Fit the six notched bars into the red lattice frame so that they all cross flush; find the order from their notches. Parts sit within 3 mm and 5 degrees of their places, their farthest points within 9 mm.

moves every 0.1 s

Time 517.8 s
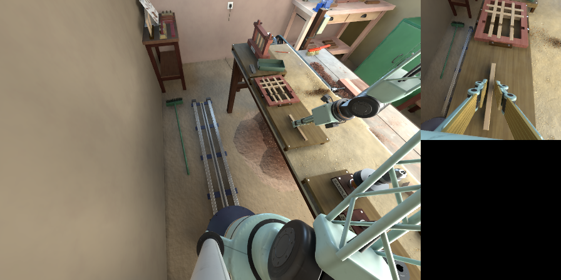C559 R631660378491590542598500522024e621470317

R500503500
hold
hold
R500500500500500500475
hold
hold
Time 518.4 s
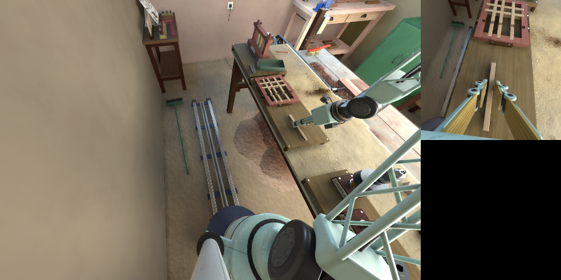C559 R631661378491590542598500522022e621471317

hold
hold
hold
hold
hold
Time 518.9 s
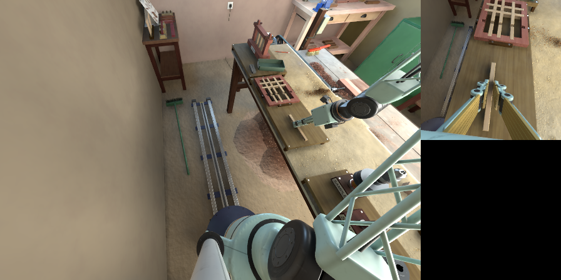C559 R631661378491590542598500522013e621471317

hold
hold
R500495500
R500489500
R500479500
R500472502500501501500
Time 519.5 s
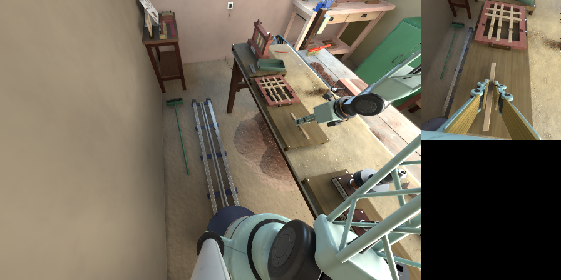C559 R631655378491590543598500521013e618467314

R499470506501504501500
R498474512503508502500
R497484519505511502500
R498491523506514502500
R498497525507515501500
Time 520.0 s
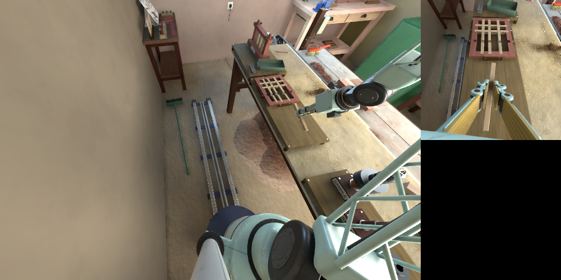C559 R630645386496587549600503503013e611461310

R498499523506514500500
R498499523505513498500
R498500522504513498500
R498499522504513497500
R498499522504513497500
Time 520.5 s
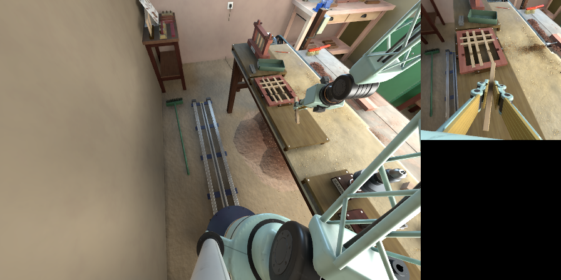C559 R629645398510583555598501480013e604463317

R498500522503513496500
R498500522503513496500
R498500522502513496500
R498500522502513496500
R498500523502513496500
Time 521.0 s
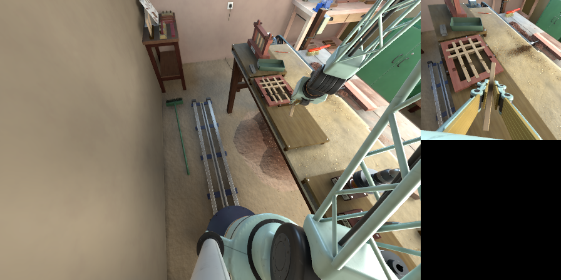C559 R628645410527580554591498458013e593466326

R498500524501514496500
R498500524501514496500
R497500523501515497500
R497500523501515497500
R496500523501516499500
